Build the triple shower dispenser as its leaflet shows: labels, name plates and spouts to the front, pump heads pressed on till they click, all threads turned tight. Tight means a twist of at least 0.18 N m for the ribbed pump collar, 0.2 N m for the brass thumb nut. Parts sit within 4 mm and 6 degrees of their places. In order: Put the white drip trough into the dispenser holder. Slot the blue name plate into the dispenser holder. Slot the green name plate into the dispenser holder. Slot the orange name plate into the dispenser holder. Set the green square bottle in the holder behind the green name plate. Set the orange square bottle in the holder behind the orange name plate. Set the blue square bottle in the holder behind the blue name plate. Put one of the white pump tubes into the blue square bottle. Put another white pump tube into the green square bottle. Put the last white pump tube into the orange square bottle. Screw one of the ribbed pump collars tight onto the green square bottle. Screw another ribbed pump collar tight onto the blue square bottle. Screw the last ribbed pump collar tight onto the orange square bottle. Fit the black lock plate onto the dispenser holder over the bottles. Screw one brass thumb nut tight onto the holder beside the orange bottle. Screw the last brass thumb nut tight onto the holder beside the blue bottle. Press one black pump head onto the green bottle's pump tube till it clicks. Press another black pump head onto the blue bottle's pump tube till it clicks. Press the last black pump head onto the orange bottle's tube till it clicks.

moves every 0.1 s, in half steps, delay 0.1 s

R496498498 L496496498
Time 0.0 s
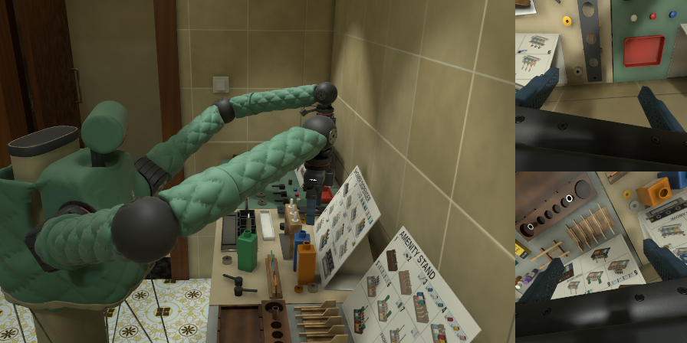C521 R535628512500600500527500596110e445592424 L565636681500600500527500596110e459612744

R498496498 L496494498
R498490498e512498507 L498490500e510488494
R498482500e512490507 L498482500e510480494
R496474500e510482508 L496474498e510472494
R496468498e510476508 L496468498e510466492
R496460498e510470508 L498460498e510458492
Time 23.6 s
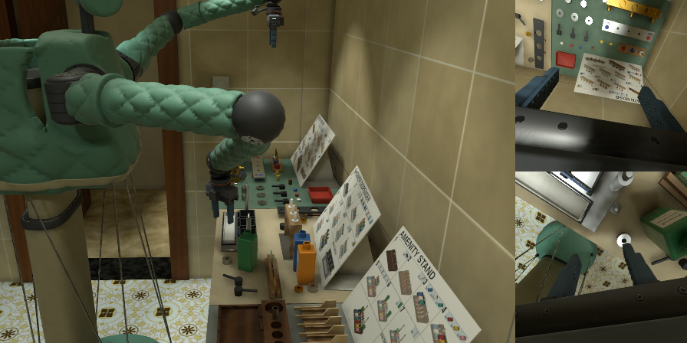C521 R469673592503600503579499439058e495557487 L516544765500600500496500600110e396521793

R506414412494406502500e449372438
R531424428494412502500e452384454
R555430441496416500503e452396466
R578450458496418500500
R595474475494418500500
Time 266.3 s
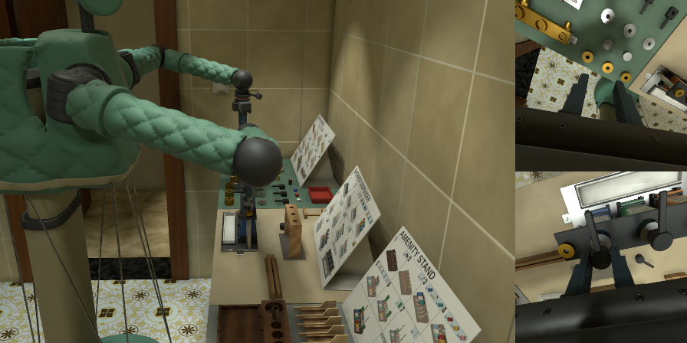C521 R491661617500600500496500600026e495585492 L483633737500600500531500405035e376560802

R498508498
R498506498
hold
hold
hold
R498508498
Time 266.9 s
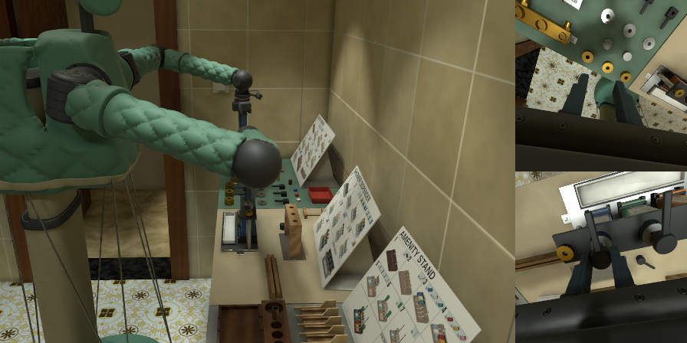C521 R491663617501600500497500600026e495586492 L483633737500600500531500405035e376560802

R498516498
R496520498
R496522498
R496518498
hold
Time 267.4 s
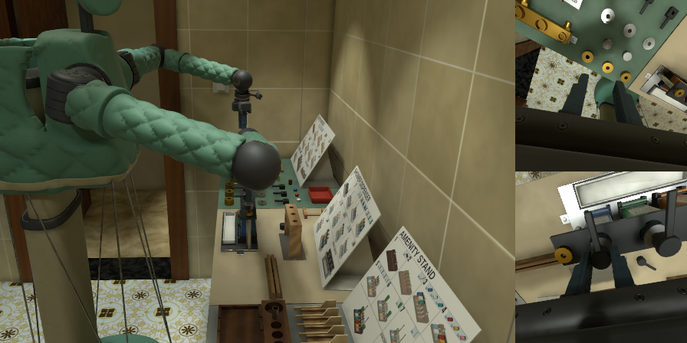C521 R491665617501600500497500600026e495587493 L483633737500600500531500405035e376560802

hold
R496506498
R496500498
R496496498
R496494498
hold
R496494498
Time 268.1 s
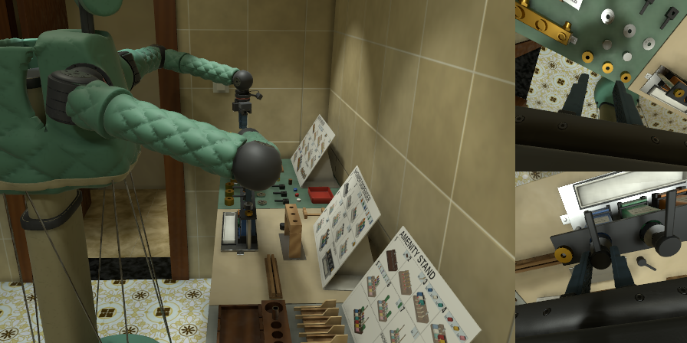C521 R491665617500600500497500600026e495587493 L483633737500600500531500405035e376560802

hold
hold
R498498498
R498500498500500500511
hold
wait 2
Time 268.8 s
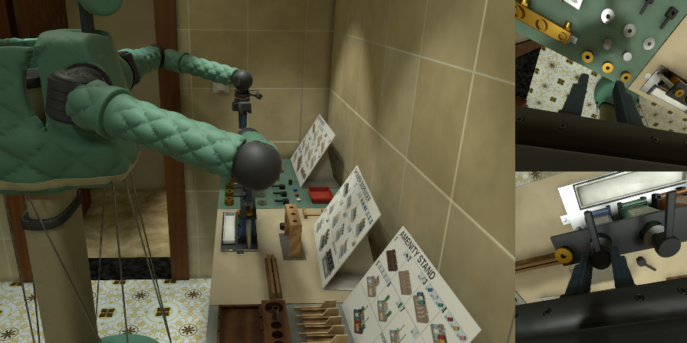C521 R491665617500600500496500600034e495587493 L483633737500600500531500405035e376560802

R498494498
R498468498
R502442500500506500500
R517428511500534496500
R533438526498566492503
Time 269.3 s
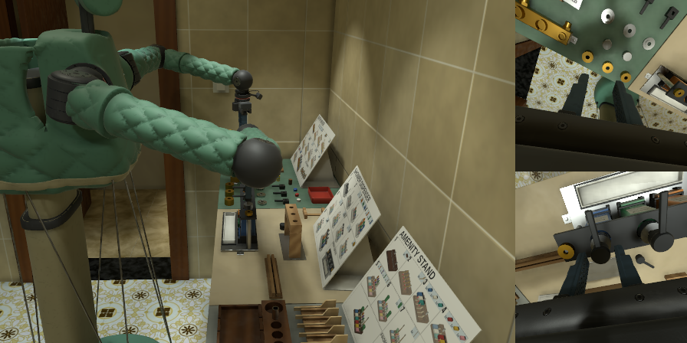C521 R491659617500600500498500600037e495584492 L483633737500600500531500405035e376560802

R552480542498584490500
R566522551495590488500
R567550553494590490500
R564562551492590490500
R558566545492588490500
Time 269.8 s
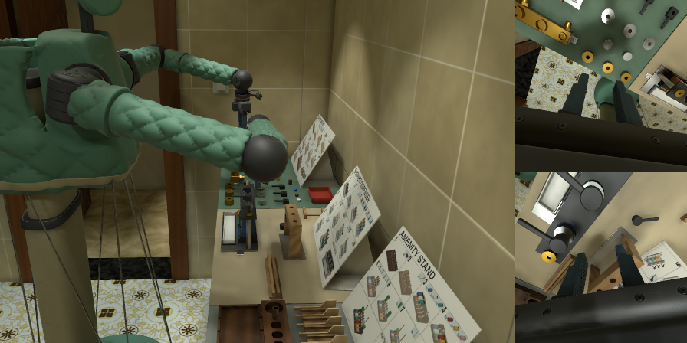C521 R505657628506600494564501577040e499588506 L483633737500600500531500405035e376560802

R556572543490590492500
R552572540490590494500
R550574540490588494503
R546578538490588496500
R540580534490584498500
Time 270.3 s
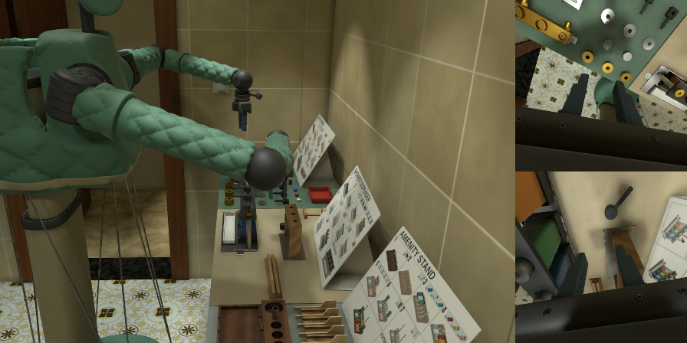C521 R518674639502598481599501515040e500602527 L483633737500600500531500405035e376560802

R525574519492566500500
R510560504496542500500
R502536496498520500500
R498512496
R498498498
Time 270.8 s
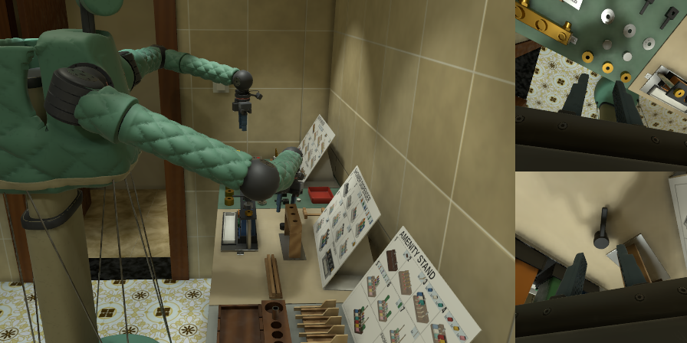C521 R526693645488596476591501458043e496614538 L483633737500600500531500405035e376560802

hold
R498502498
R498518494
R495536488
R493542484
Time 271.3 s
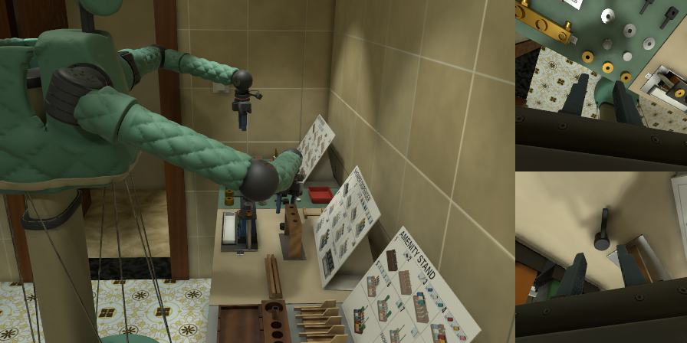C521 R526694644489597476591500459043e496615538 L483633737500600500531500405035e376560802

R491540486
R491536488
R494532490500500498460
R496518494502500498460
R498504498502500500463
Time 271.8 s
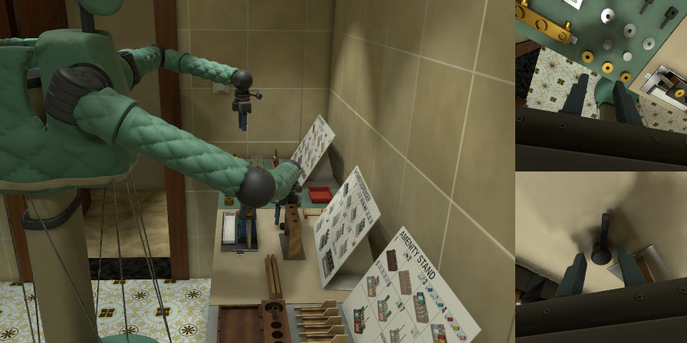C521 R524705641489597476591500459037e494620537 L483633737500600500531500405035e376560802

R498500498500500500500
R498496498
R500478502500496500500
R502454508500486500500
R501432514500460500500
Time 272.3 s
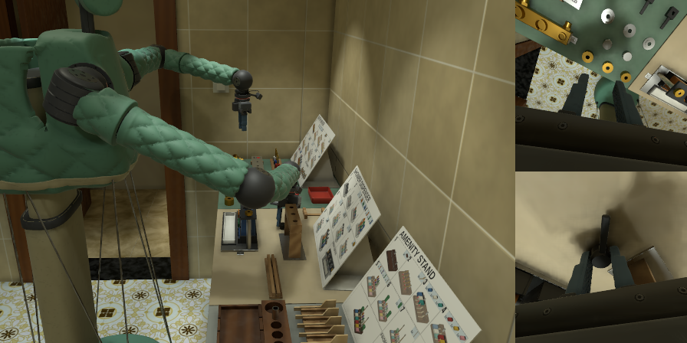C521 R524705642489597476591500459026e494619537 L483633737500600500531500405035e376560802

R495422516500434500500
R487418517500418500500
R477418517500414500500
R467420516500412500500
R461418518500408500500
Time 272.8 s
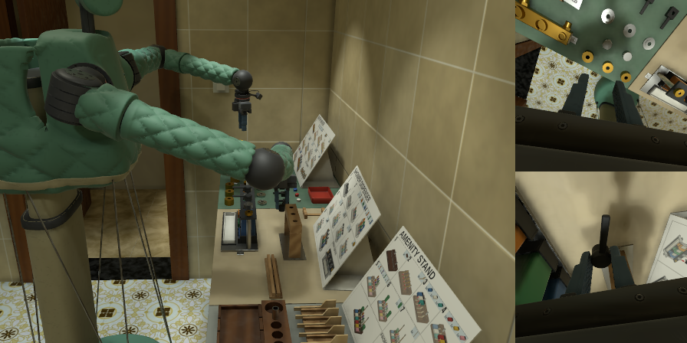C521 R523686646504597475599500516026e501604538 L483633737500600500531500405035e376560802

R455424518500410502500
R449426518500410502500
R445432519500410500500
R443432519500410500500
R439436519500412500500
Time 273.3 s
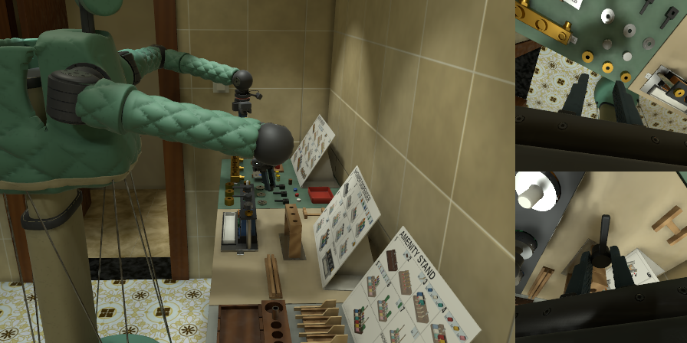C521 R511667651522597486555499583026e505585536 L483633737500600500531500405035e376560802

R435436519500410500500
R431444519500412502500
R433456517498420502500
R453492512500446500500
R474522505500468500500
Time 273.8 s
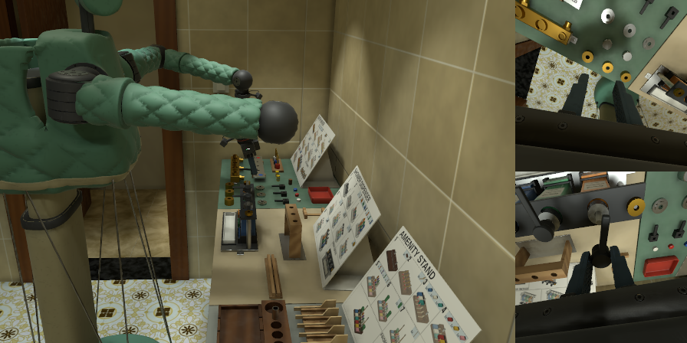C521 R495653657525597505481500598026e507571534 L483633737500600500531500405035e376560802

R490532500500488502500
R498520498
R498508498
hold
hold
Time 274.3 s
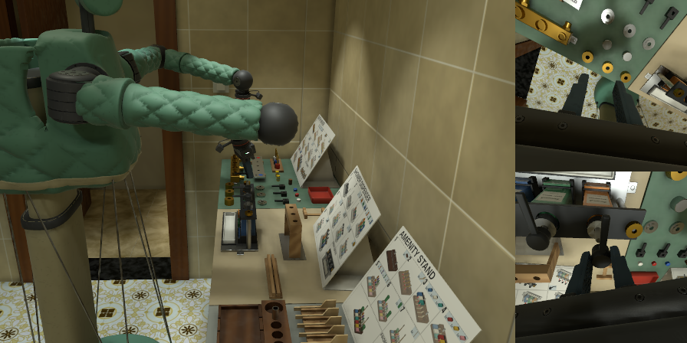C521 R492658658524597508467500594026e507573534 L483633737500600500531500405035e376560802

hold
hold
hold
hold
R498498496
hold
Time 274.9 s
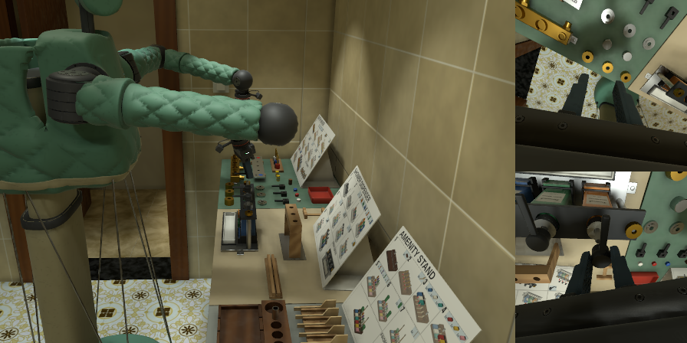C521 R492658658524597508467500594026e507573534 L483633737500600500531500405035e376560802

hold
hold
R490502494
R484508493500498498500
R486510495
R494508496
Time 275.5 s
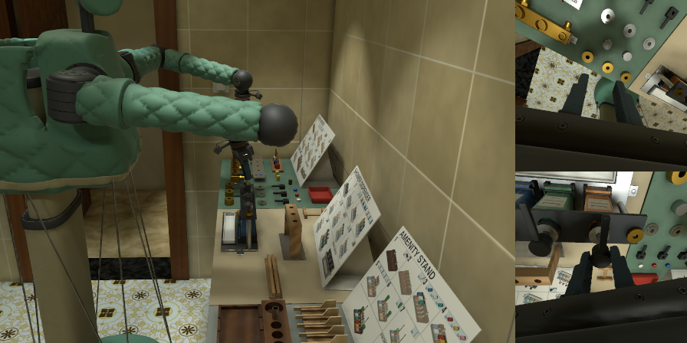C521 R490660657524597509466500594026e507574534 L483633737500600500531500405035e376560802

R498508498
R498510498
R498506498
hold
R498504498500500502500
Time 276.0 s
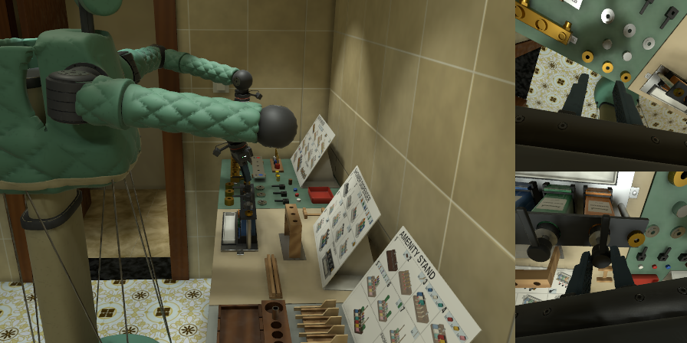C521 R489661657525596509466500594026e507575534 L483633737500600500531500405035e376560802

hold
hold
R498498498
R498494498
R498492498
hold
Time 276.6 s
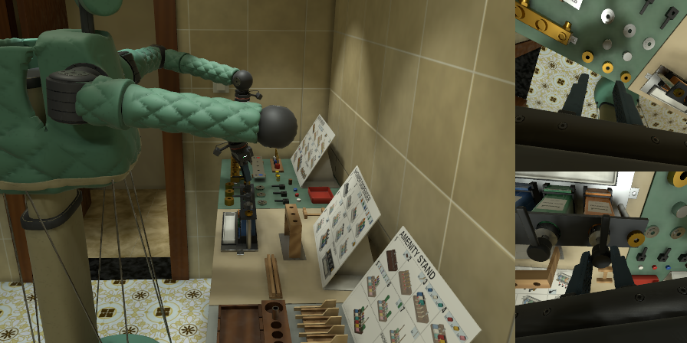C521 R490661657524597508466500594026e507575534 L483633737500600500531500405035e376560802

R498496496
R498500496
R498504498
R498508498
hold
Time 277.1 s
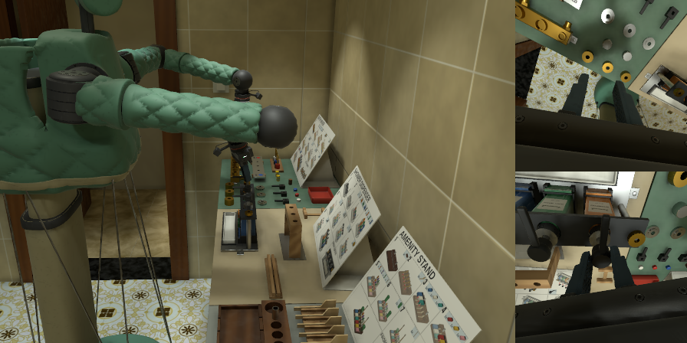C521 R490661657524597509466500594026e507575534 L483633737500600500531500405035e376560802

R498506498500500502500
hold
hold
R498500498
R498494498
R498492498
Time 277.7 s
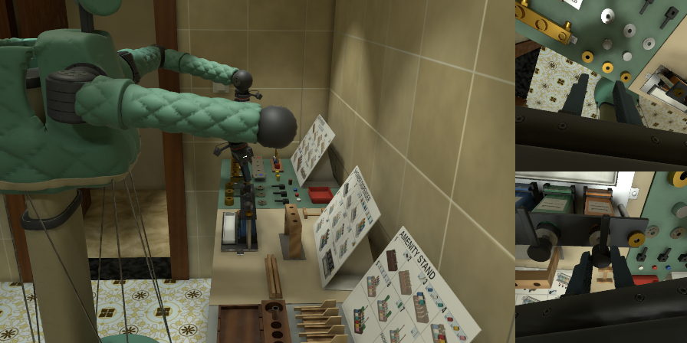C521 R490661657524597509466500594026e507575534 L483633737500600500531500405035e376560802

hold
R496496496
R498500496
R498504496
R498508498
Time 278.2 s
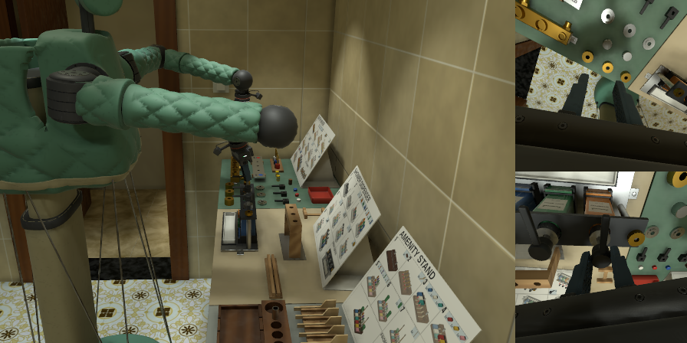C521 R490661657523597509466500594026e507575534 L483633737500600500531500405035e376560802

hold
hold
R498498498
R498494498
R498492500
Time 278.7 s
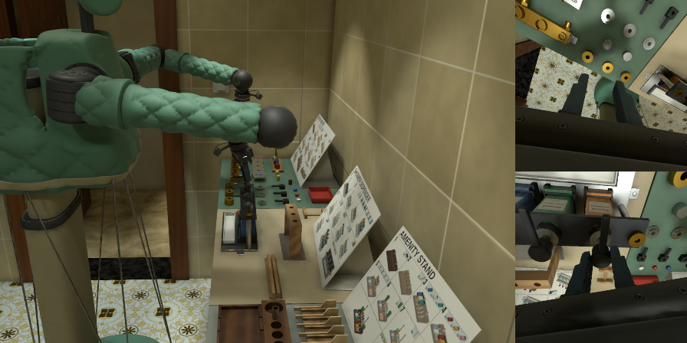C521 R490661656523597509466500594026e507575534 L483633737500600500531500405035e376560802

R498492500
R498496500
R498500498
R498504498
R498508498
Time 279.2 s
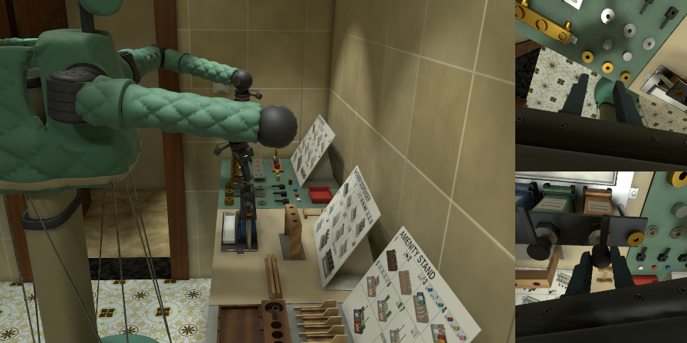C521 R490661657523597509466500594026e507575534 L483633737500600500531500405035e376560802

hold
hold
hold
R496506496
R496514496
R498520498
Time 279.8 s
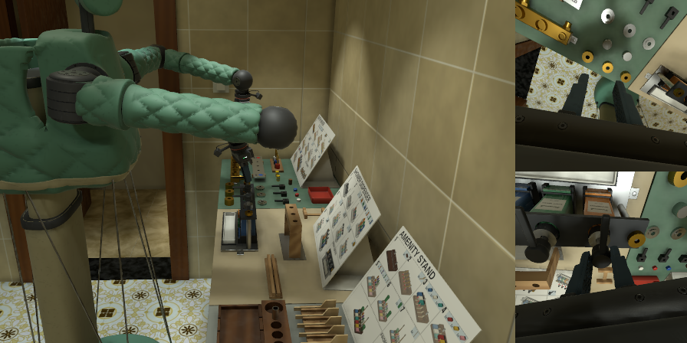C521 R490662657524597509466500594026e507576534 L483633737500600500531500405035e376560802

R498522498
hold
hold
R498506496
R498500496
R498496496
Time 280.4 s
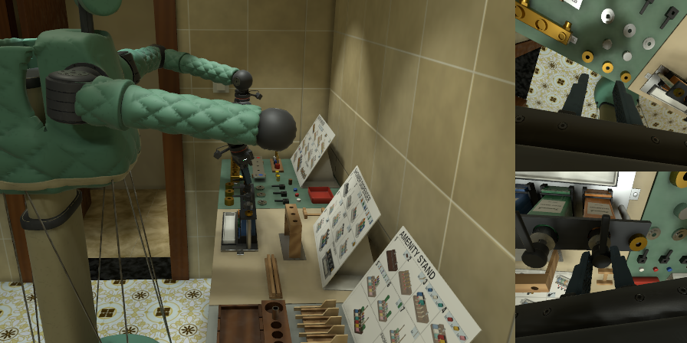C521 R490664657524597509466500594026e507577534 L483633737500600500531500405035e376560802

R496492498
hold
hold
hold
hold
R498496498
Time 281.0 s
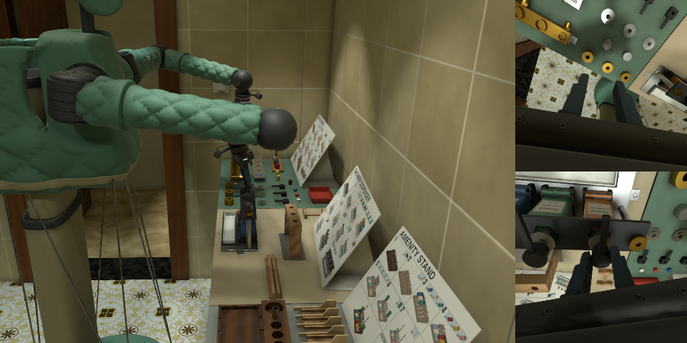C521 R490664657523597508466500594026e507577534 L483633737500600500531500405035e376560802

R498498498500500500512
hold
R498498496
hold
R498494498
R498468496
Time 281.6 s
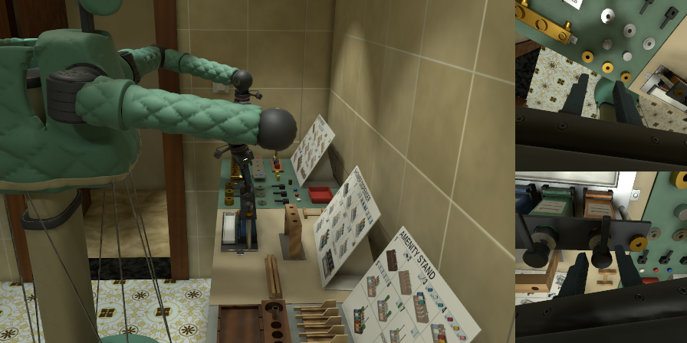C521 R490664657523597508466500594038e507577534 L483633737500600500531500405035e376560802

R497440488
R498432450498502502500
R498444410498504506500
R500454382498506506500
R500462370498506506500
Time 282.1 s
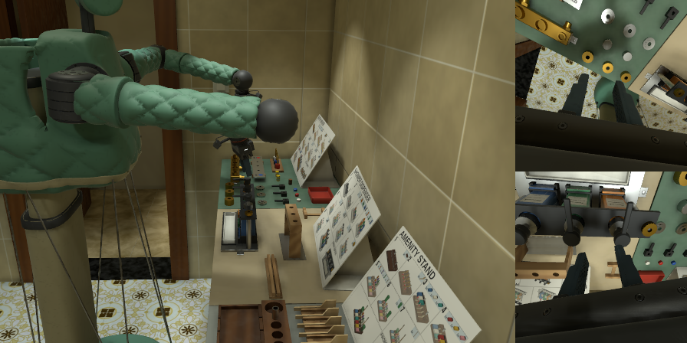C521 R490651645521598507468500595038e506569524 L483633737500600500531500405035e376560801

R500466370496504506500
R500468370496504508500
R498470370496506508500
R498472370498506508500
R500472366496504508500
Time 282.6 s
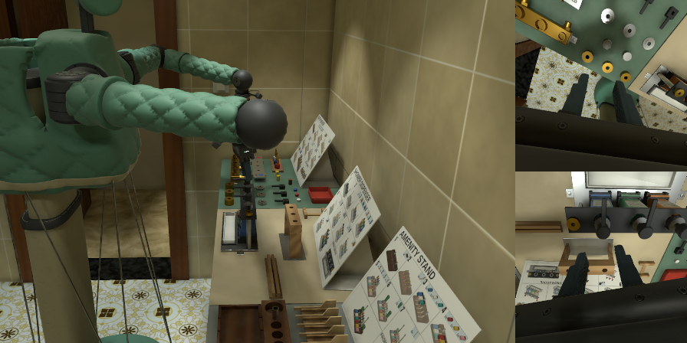C521 R490643612516599505472500596038e497562490 L483633737500600500531500405035e375560802

R500474364496504508500
R498474364496506506500e416476380 Le512496499
R500476366498506506500e408476384
R500476368498504508500
R498476370496504508500
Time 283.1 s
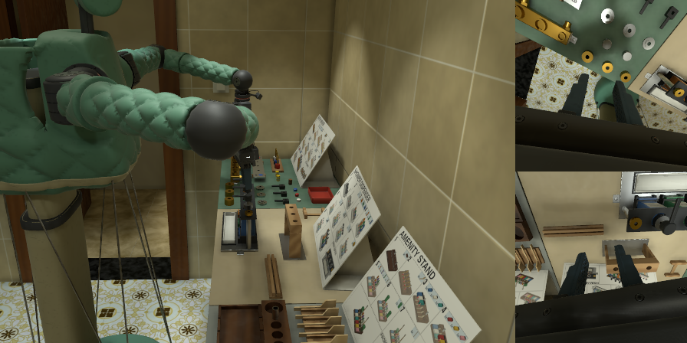C521 R490637580510599503476500597038e475556456 L483633736500600500531500405035e375560802

R500478368496506508500
R500480368498506506500e388494415
R500484368498504506500e386492421
R498488374496504506500
R499498392496504506500
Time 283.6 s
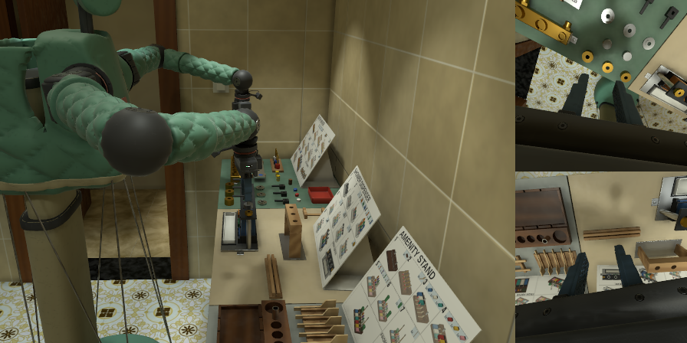C521 R490631544503600501480499598038e444554430 L483633737500600500531500405035e375560802

R500508414498504506500
R500506454
hold
R500498498
hold
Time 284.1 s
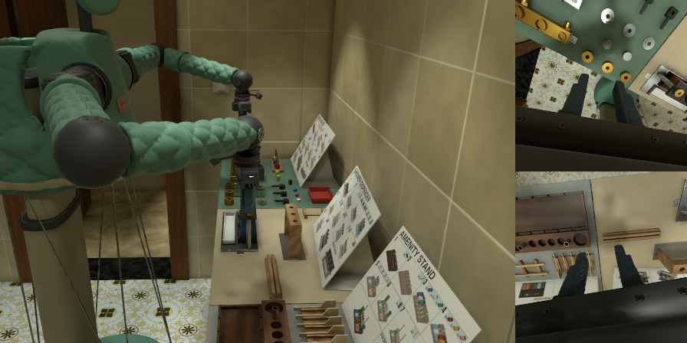C521 R491633529500600500482500598038e428556421 L483633736500600500531500405035e376559802

hold
hold
hold
hold
hold
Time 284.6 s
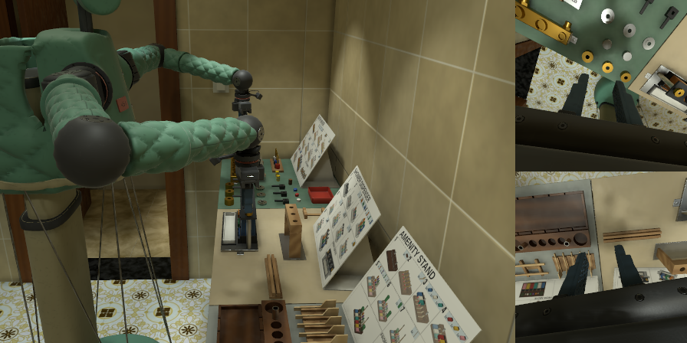C521 R491632529500600500482500598038e428556421 L483633737500600500531500405035e376559802

hold
hold
hold
hold
hold
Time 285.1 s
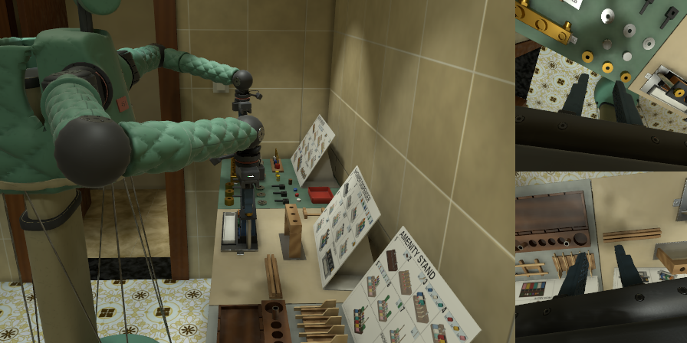C521 R491633529500600500482500598038e428556421 L483633737500600500531500405035e376559802

hold
hold
hold
hold
hold
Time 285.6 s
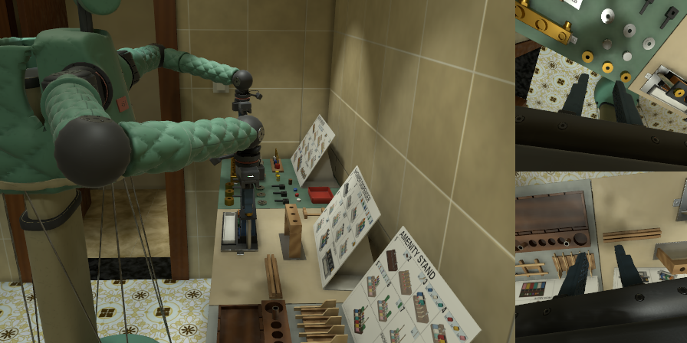C521 R491633529500600500482500598038e428556421 L483633737500600500531500405035e376559802

done
